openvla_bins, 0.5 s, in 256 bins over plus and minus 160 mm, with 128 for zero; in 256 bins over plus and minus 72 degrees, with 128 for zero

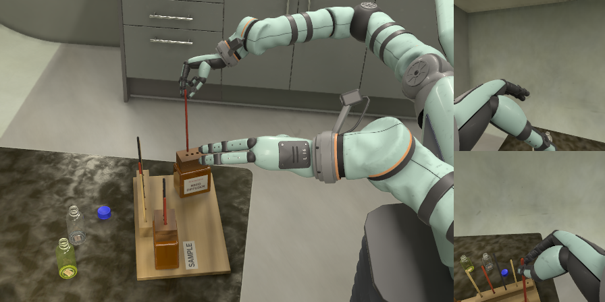R -92 -133 1524, -36 93 -11, -89 -30 35, 0, tips 13 32 105, 13 47 106, 5 37 61. L 12 3 894, -61 6 79, 79 -1 61, 81, tips 13 10 103, 18 -89 104, 3 -89 105. Camera 1843, 3 -80 -60

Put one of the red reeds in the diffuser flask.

131 133 124 130 125 132 0 128 128 128 128 128 128 128 128 128 128 128 128 128 128 128 255 128 128 128 128 128 128 128 128 128
